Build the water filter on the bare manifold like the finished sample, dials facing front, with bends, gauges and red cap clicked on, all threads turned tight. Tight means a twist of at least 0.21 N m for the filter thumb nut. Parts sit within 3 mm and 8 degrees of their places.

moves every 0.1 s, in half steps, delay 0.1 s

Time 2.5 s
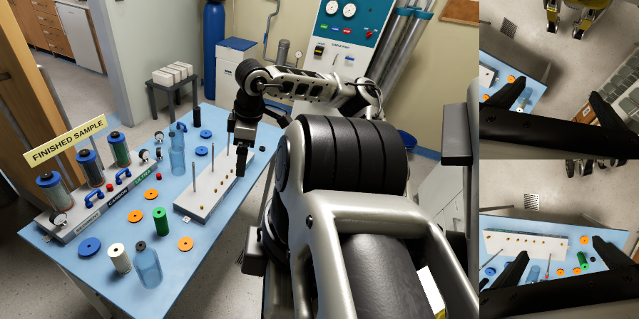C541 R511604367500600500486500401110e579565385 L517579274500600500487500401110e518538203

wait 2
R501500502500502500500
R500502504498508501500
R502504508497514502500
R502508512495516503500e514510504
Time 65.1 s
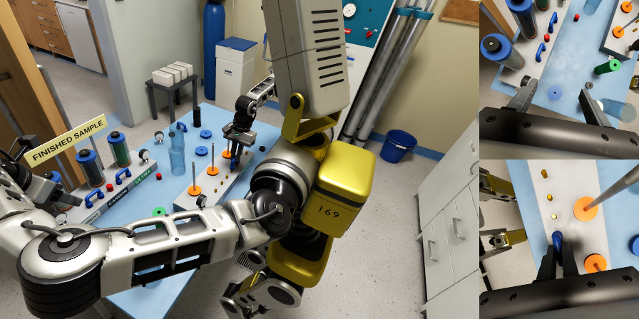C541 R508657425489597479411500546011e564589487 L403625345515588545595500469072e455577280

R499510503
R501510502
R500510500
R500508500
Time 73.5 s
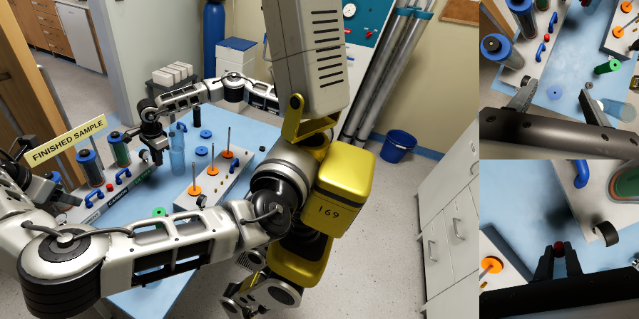C541 R439652415500600500427500568019e505585447 L403625345515588545595500469072e455577280

R583430497500514500500
R591438495499514498500
R596446495499514498500
R598452496501514497500
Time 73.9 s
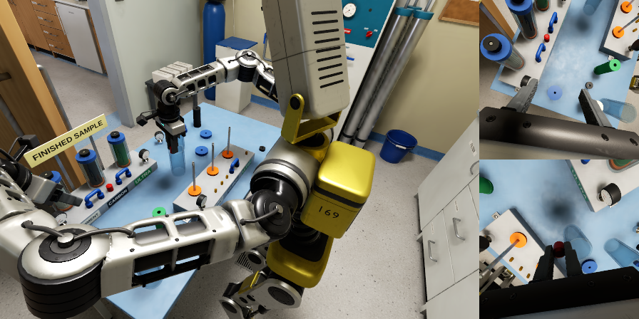C541 R457637414499600500434499575019e517572459 L403625345515588545595500469072e455577280

R601458496501514497500
R605464496499514498500
R608476497499514498500e562470537
R610490496499514498500e560476533
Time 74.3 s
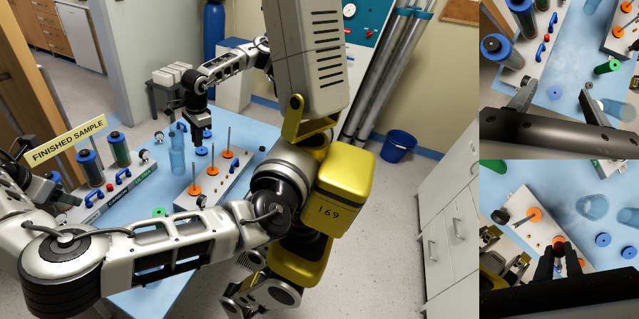C541 R480629413499600500443499582019e530565468 L403625345515588545595500469072e455577280

R597512494499512498500e548490528
R579536495499512498500
R554564498499512498500
R525588500499512498500
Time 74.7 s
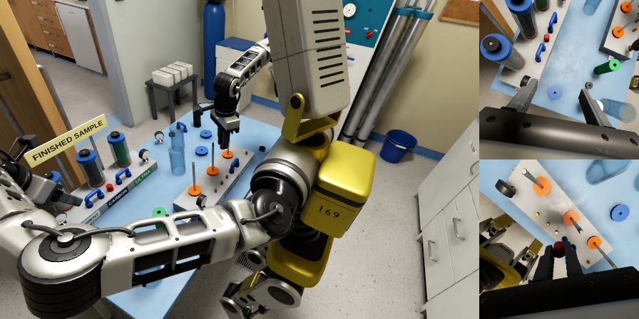C541 R500633412499600500451499587019e537565473 L403625345515588545595500469072e455577280

R506602499499512498500
R502606499500512500500
R502590499500510500500e470538496
R500562500498508501500
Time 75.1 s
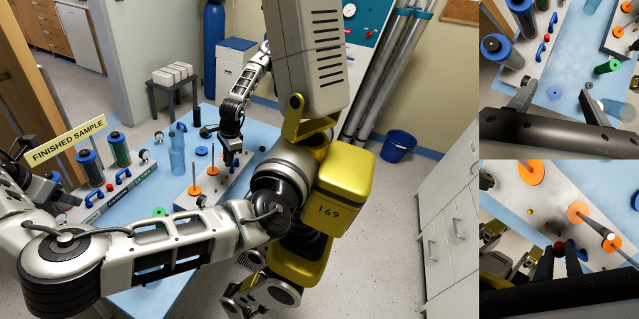C541 R502655412501600500459500591019e530575472 L403625345515588545595500469072e455577280

R500536500
R500514500
hold
hold
